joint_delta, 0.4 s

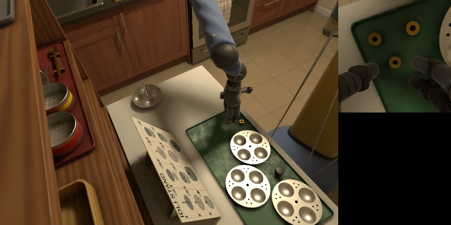R joints 55 59 -90 122 -72 -31 93, 483 -320 72, 0 0 -100, 58 81 0, 45, tips 0 -34 177, 15 33 178, -15 33 178. Torso joints 892. Camera 1028 28 912, -33 -52 -79, -76 64 -11

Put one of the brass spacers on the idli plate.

R478494497475529487471487t500508500i500493500m500494500
